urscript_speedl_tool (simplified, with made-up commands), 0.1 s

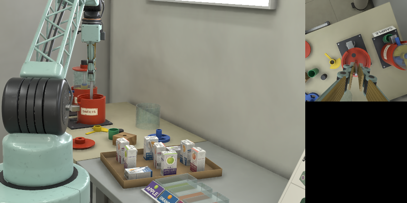R -271 402 2164, 0 100 0, -1 0 100, 13. Base. Camera 625, 1 23 97, 100 -3 0

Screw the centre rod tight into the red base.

speedl(in_tool([0.002, 0.004, 0.001, 0.02, -0.03, 1.54]), a=5)
rq_move(255)
set_base([0.000, 0.000, 0.00])
